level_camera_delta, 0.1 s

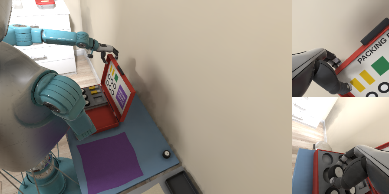R -325 903 802, 1 100 -1, 22 1 98, 36, tips 15 21 124, 21 71 126, 4 71 125. L -105 721 970, 27 95 15, -84 31 -44, 50, tips 15 -14 124, 21 -79 125, 4 -80 125. Base. Camera 986, 12 72 68, 99 -16 0

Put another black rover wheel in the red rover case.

R498514502501500501485t500507499i500495499m500498499 L500500500500500500501t500499500i500500500m500500500 B500500500
